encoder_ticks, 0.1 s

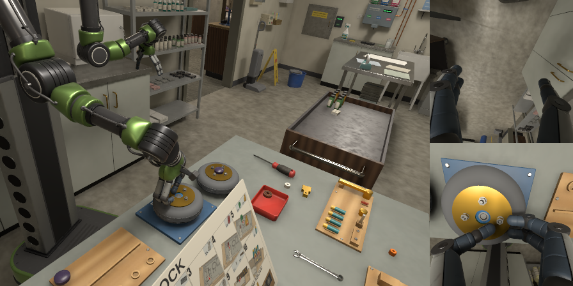R joints 10 23 61 40 -86 86, 607 -242 81, 0 -1 -100, -16 -99 1, 17, tips 0 -18 130, 12 17 131, -12 16 130. L joints 63 -8 118 -43 -111 -86, 167 549 194, 4 13 -99, -98 17 -1, 126, tips 0 75 145, 12 -74 147, -12 -74 147. Torso joints 845. Base. Camera 816 -837 648, -14 85 -50, 97 23 12
2160,2314,2740,2499,1075,3021,17,0,-18,130,12,17,131,-12,16,130,2765,1962,3395,1562,790,1073,126,0,75,145,12,-74,147,-12,-74,147,845,0,0,2048

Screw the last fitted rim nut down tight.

2148,2412,2583,2410,894,2659,17,0,-17,129,12,17,131,-12,17,130,2766,1962,3395,1562,791,1072,126,0,75,145,12,-74,147,-12,-74,147,845,0,0,2048
